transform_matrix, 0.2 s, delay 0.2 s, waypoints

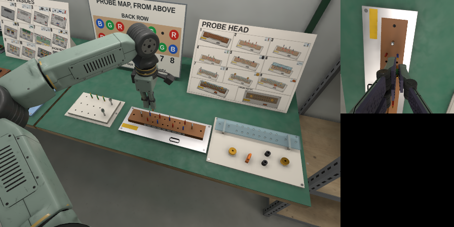R 707 92 104, 0 1 -100, 100 9 0, 4. Base. Camera 280 -122 621, 60 20 -77, 30 -95 -1
matrix: -0.088 0.996 -0.003 0.707 0.996 0.088 0.007 0.092 0.007 -0.002 -1.000 0.104; gripper: 0.004
base: 0.000 0.000 0.000

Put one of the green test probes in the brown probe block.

matrix: -0.091 0.996 0.000 0.707 0.996 0.091 -0.003 0.085 -0.003 0.000 -1.000 0.083; gripper: 0.000
